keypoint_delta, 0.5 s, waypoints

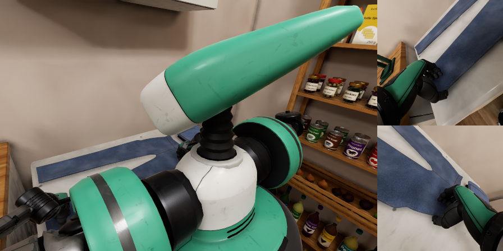R 24 555 742, -1 100 3, -64 -3 77, 44, tips 15 17 124, 21 76 125, 4 76 125, -12 77 122, -28 79 109. L -346 555 396, -1 100 3, 49 3 -87, 43, tips 15 -18 124, 21 -76 125, 4 -76 125, -12 -77 122, -27 -79 109. Base. Camera 1420, 3 44 90, 100 -8 0

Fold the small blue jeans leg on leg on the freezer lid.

R494502506496499507513502487t500506500i500493500m500492500r500490500l500490500 L497502506494499510508501485t500493500i500509500m500508500r500510500l500507500 B500500500
